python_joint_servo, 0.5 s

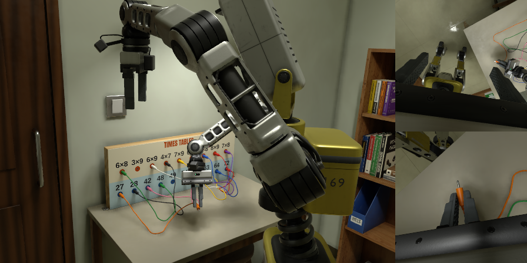R joints 23 94 -60 113 113 -56 -99, 258 -350 94, -11 46 -88, 97 22 -1, 11. L joints 144 -4 -116 59 -30 98 -125, 401 -42 523, 0 0 -100, 0 -100 0, 110. Torso joints 464. Base. Camera 176 805 668, 8 -97 -25, -100 -9 3
right.servo_j([0.410, 1.640, -1.039, 1.965, 1.964, -0.969, -1.732])
right.gripper.move(0.011)
left.servo_j([2.520, -0.077, -2.032, 1.031, -0.522, 1.718, -2.190])
left.gripper.move(0.110)
torso.move(0.464)
base.move(0.000, 0.000, 0.000)

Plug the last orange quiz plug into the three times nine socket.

right.servo_j([0.401, 1.730, -1.034, 2.000, 2.006, -0.666, -1.204])
right.gripper.move(0.000)
